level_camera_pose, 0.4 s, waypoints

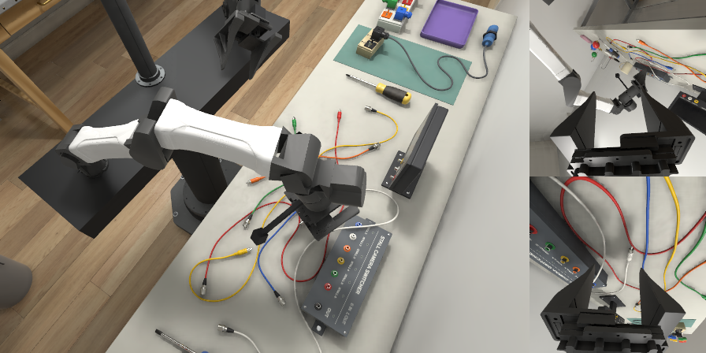R 71 649 229, 32 94 9, -49 8 87, 75. L -88 529 570, -2 31 -95, 78 60 18, 75. Camera 1511, -4 88 47, 100 4 0
R518662307532594509451508587075 L478632392498531405578560518075

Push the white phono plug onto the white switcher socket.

R518664307532594509451508587045
